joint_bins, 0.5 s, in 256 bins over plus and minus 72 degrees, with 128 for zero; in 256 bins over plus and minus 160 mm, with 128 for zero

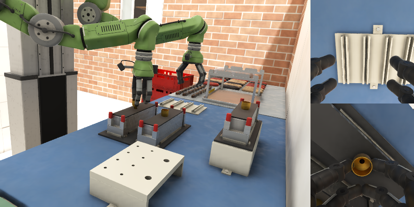R joints -43 -32 83 51 46 -128 -47, 353 53 99, 0 0 -100, -71 70 0, 20, tips 18 -18 146, 18 18 146, -18 5 142, -18 -7 142. L joints 29 -31 90 48 50 -135 22, 412 383 138, 0 0 -100, -100 -1 0, 72, tips 19 44 147, 18 -44 146, -18 -44 147, -18 44 147. Torso joints 815. Base. Camera 792 -649 325, -46 85 -27, 87 49 8

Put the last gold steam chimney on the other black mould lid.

128 128 125 129 126 132 125 9 128 128 128 128 128 128 128 128 128 128 128 128 128 128 128 128 128 128 128 146 128 128 128 128 128 128 128 128 128 128 128 128 128 128 128 128
